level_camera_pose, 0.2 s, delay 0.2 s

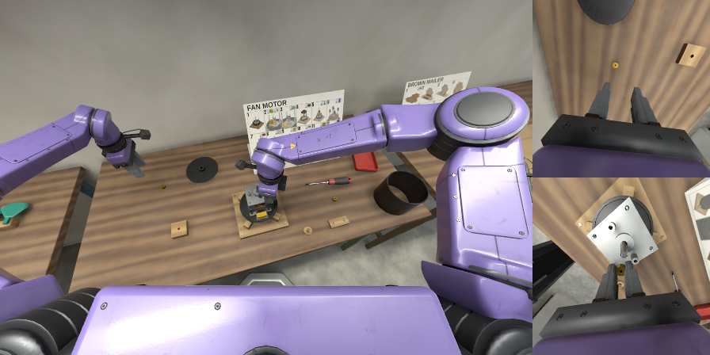R 11 547 276, 0 100 -1, 19 0 98, 17. L -450 541 383, 0 100 1, 26 1 -97, 38. Base. Head 0 57. Camera 713, 0 84 54, 100 0 0
R503637319500600499519500598017 L387635346500600501526501403038 B500500500 E500500

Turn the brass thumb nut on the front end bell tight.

R503636320500600499598500520000 E500499
